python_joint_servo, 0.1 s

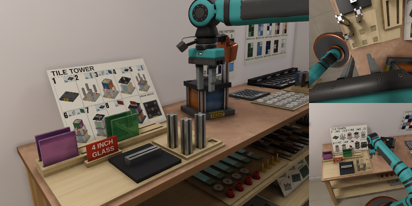R joints -29 -15 105 0 90 111, 443 213 197, 1 0 -100, 99 15 0, 38. Base. Camera -189 708 371, 87 -42 -27, -45 -89 -5
arm.servo_j([-0.513, -0.267, 1.836, -0.007, 1.569, 1.934])
arm.gripper.move(0.038)
base.move(0.000, 0.000, 0.000)

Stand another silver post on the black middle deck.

arm.servo_j([-0.633, -0.277, 1.889, 0.002, 1.526, 2.019])
